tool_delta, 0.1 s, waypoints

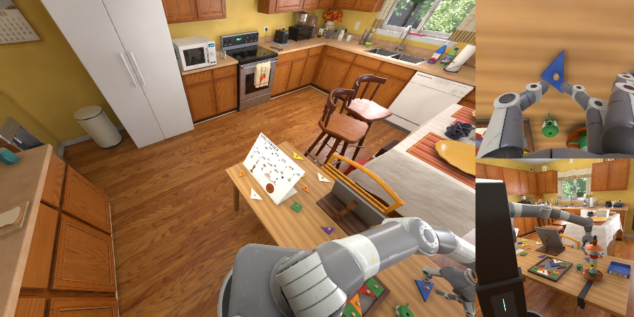R 901 932 43, 2 100 -6, 50 -6 -86, 23, tips 0 -24 176, 30 116 164, 0 22 178, -30 124 157. Base. Camera 1000, 0 75 66, 100 0 0

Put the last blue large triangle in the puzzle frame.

R503506507500501498499t500500500i500505495m500499500r500500500 B500500500
